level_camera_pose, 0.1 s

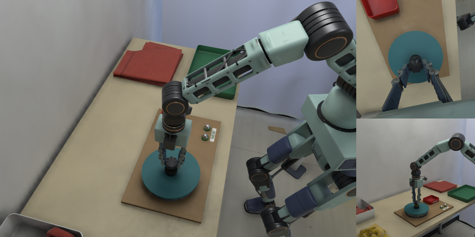R 17 777 504, 0 100 0, 97 0 -23, 40. Base. Camera 900, 4 75 66, 100 -5 0
R504694376500600500597500477040 B500500500

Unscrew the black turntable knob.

R504694376501600500597499524028
